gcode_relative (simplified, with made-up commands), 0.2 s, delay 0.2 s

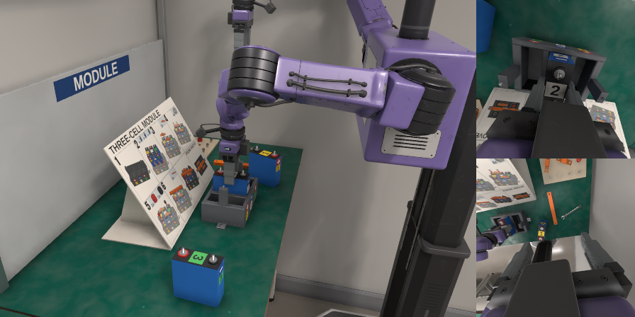R 494 -277 1211, 0 0 -100, 0 -100 0, 94. L 457 7 906, 0 0 -100, 3 100 0, 40. Base. Camera 250 955 1435, 18 -88 -44, -98 -21 3

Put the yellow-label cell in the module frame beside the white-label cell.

T2 G91 G1 X0.0 Y0.0 Z0.0 A0.0 B0.0 C0.0 S54.8
